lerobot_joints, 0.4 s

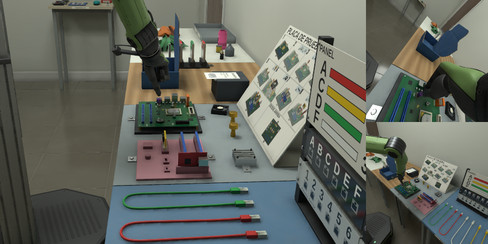R joints -56 99 118 -3 47, 342 -324 871, 15 -10 -98, 56 83 1, 0, tips 13 42 125, 17 51 126, 6 44 65, -10 42 58. Torso joints 746. Base. Camera -95 -1434 1273, 39 83 -39, 91 -42 2
{"j1.pos": -55.6, "j2.pos": 98.7, "j3.pos": 117.9, "j4.pos": -2.6, "j5.pos": 47.0, "grip.pos": 0, "thumb_x.pos": 13.2, "thumb_y.pos": 42.2, "thumb_z.pos": 124.8, "index_x.pos": 16.5, "index_y.pos": 51.5, "index_z.pos": 125.6, "middle_x.pos": 6.2, "middle_y.pos": 43.5, "middle_z.pos": 65.3, "ring_x.pos": -9.9, "ring_y.pos": 41.6, "ring_z.pos": 58.3, "t1.pos": 745.5, "forward.pos": 0.0, "left.pos": 0.0, "turn_left.pos": 0.0}

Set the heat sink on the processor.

{"j1.pos": -55.6, "j2.pos": 98.5, "j3.pos": 117.7, "j4.pos": -2.4, "j5.pos": 46.9, "grip.pos": 0, "thumb_x.pos": 15.1, "thumb_y.pos": 48.7, "thumb_z.pos": 122.9, "index_x.pos": 17.6, "index_y.pos": 44.9, "index_z.pos": 123.5, "middle_x.pos": 6.2, "middle_y.pos": 43.9, "middle_z.pos": 67.6, "ring_x.pos": -9.9, "ring_y.pos": 41.4, "ring_z.pos": 60.4, "t1.pos": 767.9, "forward.pos": 0.0, "left.pos": 0.0, "turn_left.pos": 0.0}
